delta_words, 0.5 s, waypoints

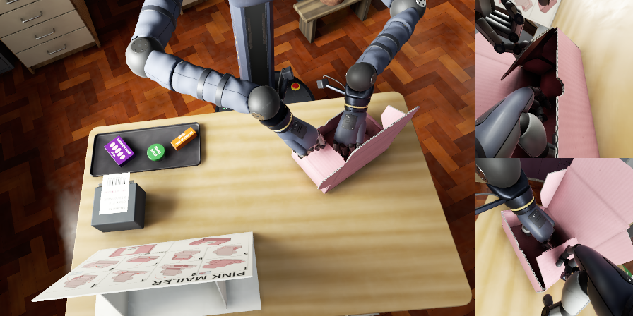R 81 846 459, -5 98 19, 90 13 -41, 36, tips 15 11 112, 15 81 113, 6 43 75, -10 40 66, -21 39 60. L 220 944 479, 22 97 -14, 48 2 88, 29, tips 14 -16 107, 16 -78 107, 6 -43 75, -10 -40 66, -22 -39 59. Camera 943, -9 89 44, 99 10 0

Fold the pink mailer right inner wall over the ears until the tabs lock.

R right 17 down 27 near 17 tipnear 6 ccw 29 tipleft 11 open 2t500500500i499504501m500500500r500501499l500500499 L right 2 down 27 away 2 tipaway 1 open 3t503502503i500500503m500500500r500500500l500500500
